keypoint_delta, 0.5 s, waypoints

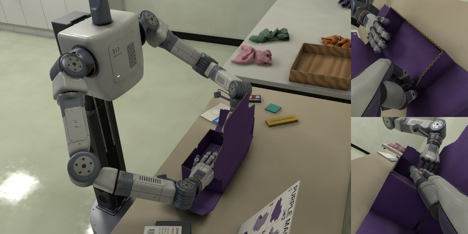R 39 951 949, 15 85 51, 50 -51 70, 29, tips 55 104 74, 27 143 98, 4 153 102, -18 145 97, -39 121 88. L 175 920 1109, 21 98 3, 58 -15 80, 0, tips 16 -41 124, 22 -54 126, 4 -52 124, -12 -49 121, -27 -51 109. Base. Camera 964, -4 57 82, 100 7 0

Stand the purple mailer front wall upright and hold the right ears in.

R498507500498503498502498504t502499500i500501499m500500499r500500500l500502497 L501504499513497523481505481t499514501i499487500m500485501r500485500l500482500 B500500500
